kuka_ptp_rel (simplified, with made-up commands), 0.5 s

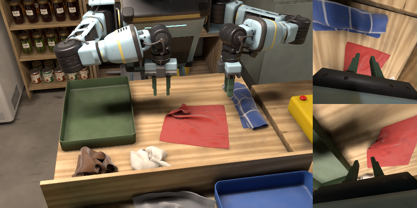R joints 121 24 -79 116 87 -101 100, 435 -57 121, 15 -1 -99, 15 99 2, 36. L joints 121 46 -79 120 87 -97 -21, 467 186 119, 17 0 -98, 98 -9 17, 30. Torso joints 369. Base. Camera 1396 -199 832, -78 10 -62, 14 99 -1

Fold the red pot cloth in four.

R: PTP_REL {A1 -1.40, A2 -1.16, A3 -0.25, A4 0.89, A5 -0.53, A6 1.10, A7 -16.13}
R: GRIP(38.5)
